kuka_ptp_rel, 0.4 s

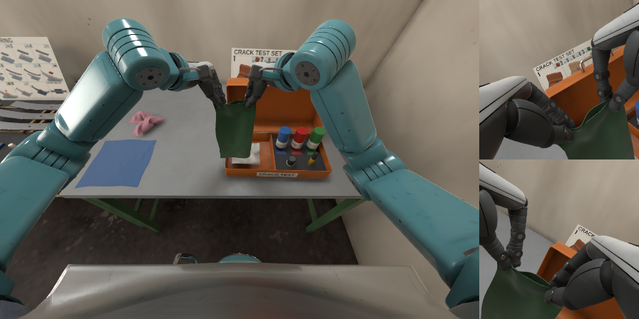R joints 59 14 -37 116 31 -97 54, 510 -26 1137, 12 36 -92, 98 11 17, 0, tips 15 38 125, 19 51 126, 5 51 126. L joints 68 29 -48 118 43 -87 65, 511 55 1137, 13 -35 -93, -98 10 -17, 0, tips 16 -40 125, 25 -49 125, 4 -51 125. Torso joints 353. Base. Head 0 54. Camera 126 -1 1399, 58 0 -81, 0 -100 0

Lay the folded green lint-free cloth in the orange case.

R: PTP_REL {A1 0.08, A2 -0.13, A3 -0.12, A4 -0.19, A5 -0.09, A6 0.03, A7 0.00}
R: GRIP(0.6)
L: PTP_REL {A1 -0.08, A2 0.14, A3 0.09, A4 -0.04, A5 0.09, A6 0.15, A7 -0.11}
L: GRIP(0.1)
SET_base({forward -8.7, left -60.4, turn_left 0.00})
